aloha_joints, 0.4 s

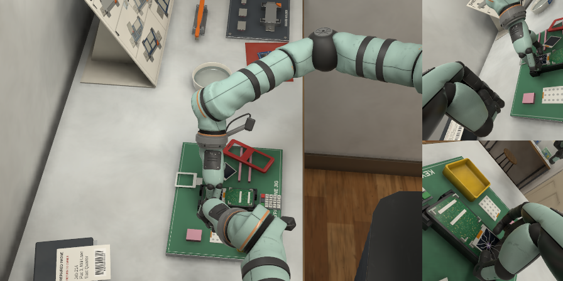R joints 73 42 -60 82 124 -77 -31, 520 -51 35, -1 0 -100, -15 99 0, 18, tips 14 18 91, 14 59 91, 5 36 58. L joints 90 73 -80 128 66 -49 68, 491 104 142, 16 -13 -98, -76 62 -21, 0, tips 18 -37 68, 15 -38 104, 5 -37 63. Torso joints 205. Base. Camera 342 795 1185, 14 -65 -75, -97 -23 1
[1.576, 1.282, -1.400, 2.227, 1.145, -0.855, 1.188, 0.00, 0.018, -0.037, 0.068, 0.015, -0.038, 0.104, 0.005, -0.037, 0.063, 1.272, 0.725, -1.048, 1.432, 2.168, -1.349, -0.544, 0.22, 0.014, 0.018, 0.091, 0.014, 0.059, 0.091, 0.005, 0.036, 0.058, 0.205, 0.000, 0.000, 0.000]

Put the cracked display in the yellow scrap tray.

[1.576, 1.282, -1.400, 2.226, 1.145, -0.855, 1.188, 0.00, 0.018, -0.037, 0.068, 0.015, -0.040, 0.104, 0.005, -0.037, 0.063, 1.291, 0.734, -1.044, 1.442, 2.185, -1.363, -0.523, 0.04, 0.014, 0.021, 0.089, 0.015, 0.057, 0.090, 0.005, 0.037, 0.055, 0.205, 0.000, 0.000, 0.000]
